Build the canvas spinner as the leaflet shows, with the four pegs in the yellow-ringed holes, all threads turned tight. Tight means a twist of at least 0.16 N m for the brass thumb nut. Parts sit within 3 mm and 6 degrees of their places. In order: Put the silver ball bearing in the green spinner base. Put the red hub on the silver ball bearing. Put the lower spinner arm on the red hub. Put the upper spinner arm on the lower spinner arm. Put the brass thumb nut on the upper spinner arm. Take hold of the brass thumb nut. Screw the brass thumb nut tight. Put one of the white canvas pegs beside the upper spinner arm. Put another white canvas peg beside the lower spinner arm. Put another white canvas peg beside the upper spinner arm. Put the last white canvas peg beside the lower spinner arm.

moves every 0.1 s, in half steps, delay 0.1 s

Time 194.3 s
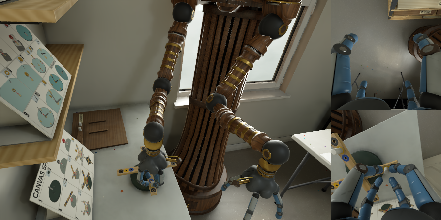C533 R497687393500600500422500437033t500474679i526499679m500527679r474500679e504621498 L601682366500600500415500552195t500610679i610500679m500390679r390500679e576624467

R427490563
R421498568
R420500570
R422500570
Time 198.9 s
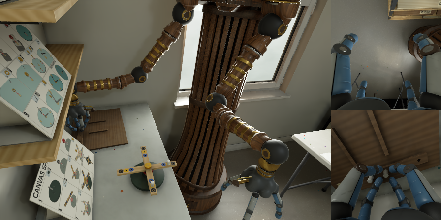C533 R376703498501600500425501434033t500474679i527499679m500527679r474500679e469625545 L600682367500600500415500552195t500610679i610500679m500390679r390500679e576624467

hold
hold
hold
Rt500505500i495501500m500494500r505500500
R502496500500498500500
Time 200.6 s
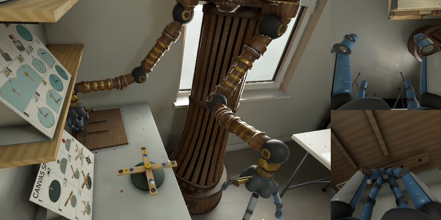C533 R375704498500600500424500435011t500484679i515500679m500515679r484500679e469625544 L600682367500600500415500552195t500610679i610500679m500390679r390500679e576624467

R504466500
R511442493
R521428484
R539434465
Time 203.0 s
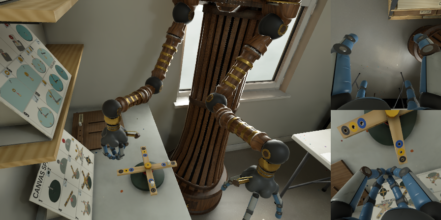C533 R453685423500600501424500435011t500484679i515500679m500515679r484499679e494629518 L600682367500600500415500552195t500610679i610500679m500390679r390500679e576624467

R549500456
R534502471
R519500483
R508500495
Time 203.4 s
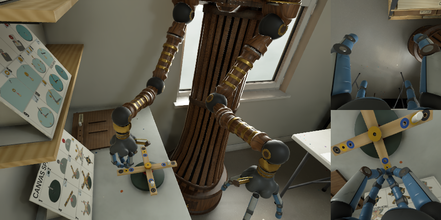C533 R464686412500600501424500435011t500484679i515500679m500515679r484499679e496626511 L601682366500600500415500552195t500610679i610500679m500390679r390500679e576624468

Rt500509495m499487493
hold
hold
hold
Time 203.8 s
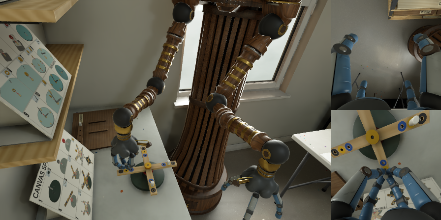C533 R465686411500600500424500435011t500485679i515500679m500515679r484500679e496626511 L600682367500600500415500552195t500610679i610500679m500390679r390500679e576624468

hold
R500498504
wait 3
R500502502
R500504502
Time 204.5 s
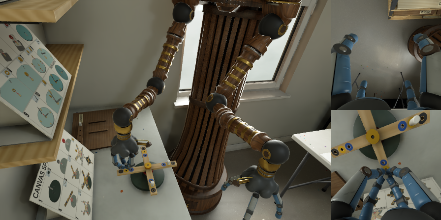C533 R465686412500600500424500435011t500485679i515500679m500515679r484500679e496626511 L600682367500600500415500552195t500610679i610500679m500390679r390500679e576624467

R502506502
R502508502
R502510502
R500510502
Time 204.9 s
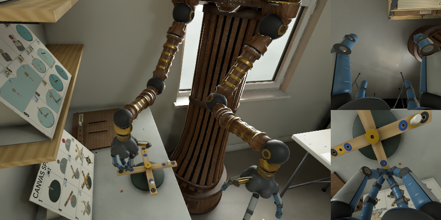C533 R465688412500600500424500435011t500485679i515500679m500515679r484500679e496626511 L600682367500600500415500552195t500610679i610500679m500390679r390500679e576624467

R500510502
R502508502
R502508502
R500510502
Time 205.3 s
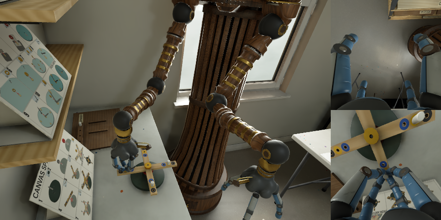C533 R465690411500600500424500435011t500485679i515500679m500515679r484500679e496627511 L600682367500600500415500552195t500610679i610500679m500390679r390500679e576624467

R500510502
R502506502
hold
hold
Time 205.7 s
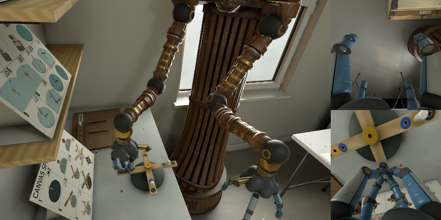C533 R465693411500600500424500435011t500485679i515500679m500515679r484500679e497627511 L600682367500600500415500552195t500610679i610500679m500390679r390500679e576624467

hold
Ri489500494m499488493
Rt500504498i495500497m500494497r506500497
R500498502500502500500t500499500i501500500m500500501r499500500
R500498502500504500500m500501500
R502498502500504500500t500498500i501500500m500501500r498500500
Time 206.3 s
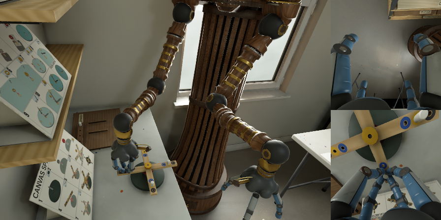C533 R465693412500600500424500435013t500483679i516500679m500516680r483500679e497627511 L600682367500600500415500552195t500610679i610500679m500390679r390500679e576624467

R502498502500504500500t500498500i502500500m500502499r498500500
R500498502500504500500t500497499i503500499m500503499r497500499
R500496502t500492500i509500500m500510499r492500500
R502492502t500492500i509500500r492500500
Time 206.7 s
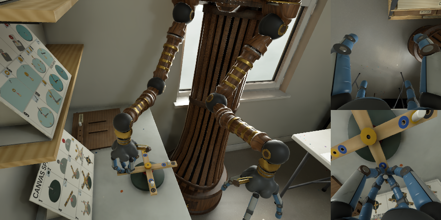C533 R465693412500600500422500438018t500480679i518500679m500518679r481500679e497627511 L601682367500600500415500552195t500610679i610500679m500390679r390500679e576624467

R502480502
R498470504e488494497
R485470517e486498505
R471476536e487504515
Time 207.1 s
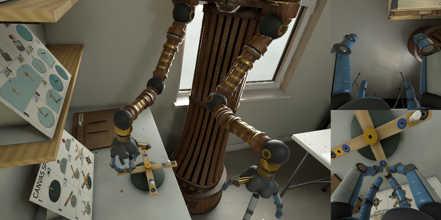C533 R464688412500600500422500438034t500473679i526500679m500527679r474500679e496627512 L601682367500600500415500552195t500610679i610500679m500390679r390500679e576624467

R452484555
R437492569
R432498575500498500500
R430498575
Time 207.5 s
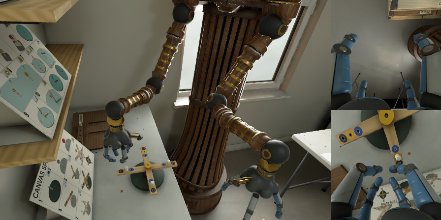C533 R453685425500600500422500437034t500473679i527500679m500527679r473500679e494630519 L600682367500600500415500552195t500610679i610500679m500390679r390500679e576624467

R430498575
R430498575
R432500577
R432498575
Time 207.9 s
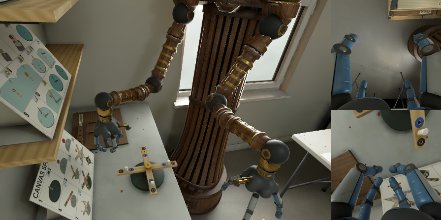C533 R437685441500600499423500437034t500473679i527500679m500527679r473500679e493633528 L600682367500600500415500552195t500610679i610500679m500390679r390500679e576624467

R432498575502498500500
R432498575
R430498575
R430498575
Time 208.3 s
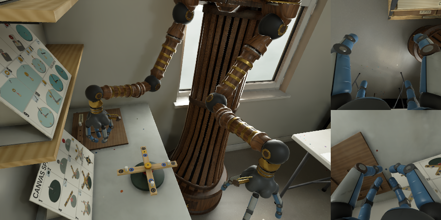C533 R421685458501600500423500436034t500473679i527500679m500527679r473500679e490634534 L600682367500600500415500552195t500610679i610500679m500390679r390500679e576624467

R432498575
R432498575e472492524
R432498575
R432498575502498502500
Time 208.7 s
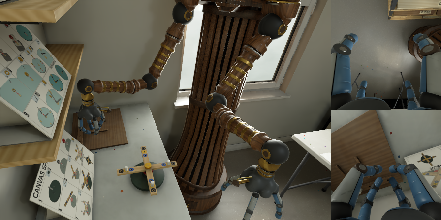C533 R405685475501600500423500436034t500473679i527500679m500527679r473500679e486633540 L600682367500600500415500552195t500610679i610500679m500390679r390500679e576624467

R432498575
R432496575
R434498575
R434502573
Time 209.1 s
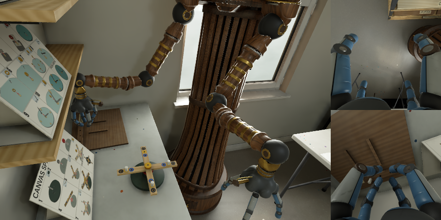C533 R390685492500600500424500435034t500473679i527500679m500527679r473500679e479631544 L600682367500600500415500552195t500610679i610500679m500390679r390500679e576624467

R434508573
R439516570500498500500
R450524556
R465530541
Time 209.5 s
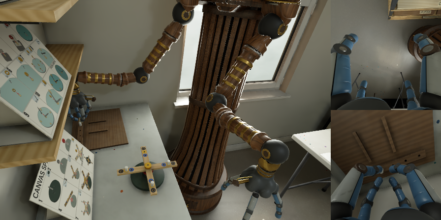C533 R375689508501600500424501434034t500473679i527500679m500527679r473500679e471627548 L600681367500600500415500552195t500610679i610500679m500390679r390500679e576624467

R482526523
R495518508
R502508500
hold
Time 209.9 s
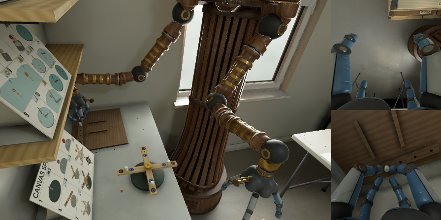C533 R371695512501600500425501434034t500473679i527500679m500527679r473500679e468625549 L600682367500600500415500552195t500610679i610500679m500390679r390500679e576624467

R504498500500500502500
hold
hold
R502506500
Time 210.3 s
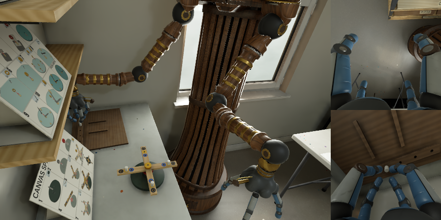C533 R371695512500600500424500434034t500473679i527500679m500527679r473500679e469625549 L600682367500600500415500552195t500610679i610500679m500390679r390500679e576624467

R502518498
R502530498
R502534500
R502526500
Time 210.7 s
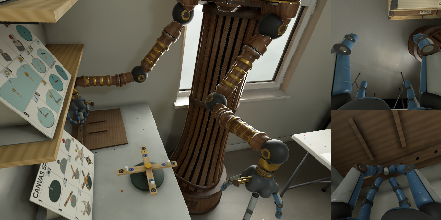C533 R371700511501600500424501434034t500473679i527500679m500527679r473500679e468625549 L600682367500600500415500552195t500610679i610500679m500390679r390500679e576624467

R502514500
R502504500
hold
hold
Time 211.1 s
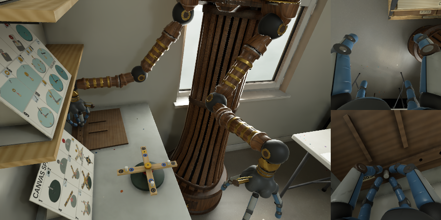C533 R371704511500600500424500434034t500473679i527500679m500527679r473500679e468625549 L600682367500600500415500552195t500610679i610500679m500390679r390500679e576624467

hold
hold
R504496500
hold
R504496500
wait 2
R504498500500498500500t500503500i497500500m500497500r503500500
Rt500505500i495500500m500495500r506500500
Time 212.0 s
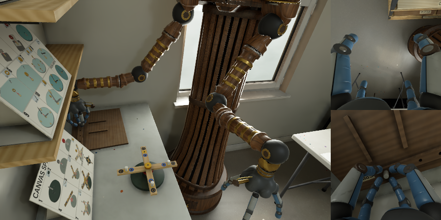C533 R371704511500600500425500434034t500473679i527500679m500527679r473500679e469625549 L600682367500600500415500552195t500610679i610500679m500390679r390500679e576624467

Rt500505500i495500500m500495500
R502496500500502500500t500505500i494500500m500494500r506500500
R502496500500504500500t500505500i494500500m500494500r506500500
Rt500505500i494500500m500494500r506500500
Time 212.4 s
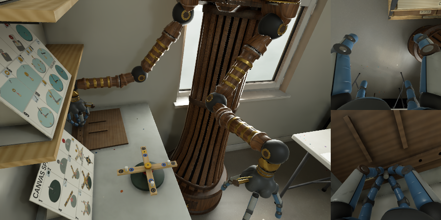C533 R371704511500600500424500435022t500480679i521500679m500521679r480500679e468625549 L600682367500600500415500552195t500610679i610500679m500390679r390500679e576624467

Rt500505500i494500499m500494499r506500499
R502496500500498502500t500505500i494500499m500494499r507500499
Rt500501500i498500499m500498499r503500499
R504498502t500503497i493500496m500494496r507500496
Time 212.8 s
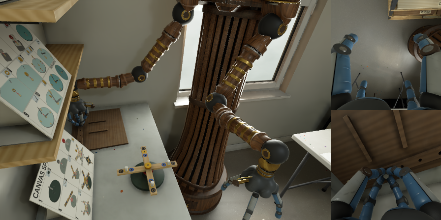C533 R371704511500600500424500434013t500484680i516500680m500517680r484500680e469625549 L600682367500600500415500552195t500610679i610500679m500390679r390500679e576624467

Rt500506495i489500493m500489493r511500493
Rt500508495i487500493m500487493r513501492
R502494500m500488494
R502480500
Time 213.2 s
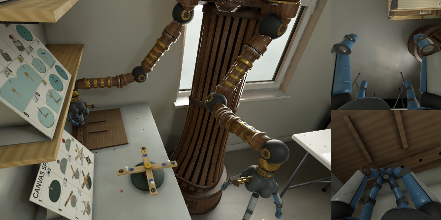C533 R371704511500600500424500434011t500485678i516500679m500515678r485499679e469626549 L600682367500600500415500552195t500610679i610500679m500390679r390500679e576624467

R504464498
R514442495r512500493
R529428486
R552434472500500498500e522514500
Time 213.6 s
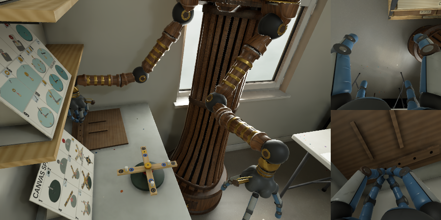C533 R373694510499600500424499434011t500485678i516499679m500515679r485499679e470626549 L600682367500600500415500552195t500610679i610500679m500390679r390500679e576624467

R575452460e534520499
R588474453
R592488447
R596496445
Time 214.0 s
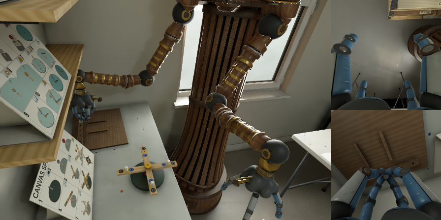C533 R389685501499600500424499434011t500485678i516499679m500515679r485499679e479632549 L600682367500600500415500552195t500610679i610500679m500390679r390500679e576624467

R598498445
R596500447
R596500447
R594498447
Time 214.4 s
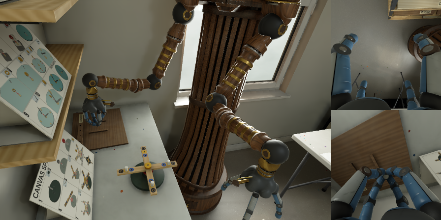C533 R410685489500600500424500434011t500485678i516499679m500515679r485499679e492637547 L600682367500600500415500552195t500610679i610500679m500390679r390500679e576624467

R594498447
R596500447
R594498449
R594498449
